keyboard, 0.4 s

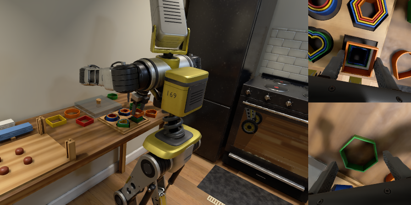R -68 533 1258, 0 100 -1, 99 0 16, 90. L -45 519 1069, -15 98 13, 63 -1 78, 57. Base. Camera 588, 4 39 92, 100 -10 0

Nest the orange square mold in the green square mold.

R> f9 i1 L> d1 f4 x4
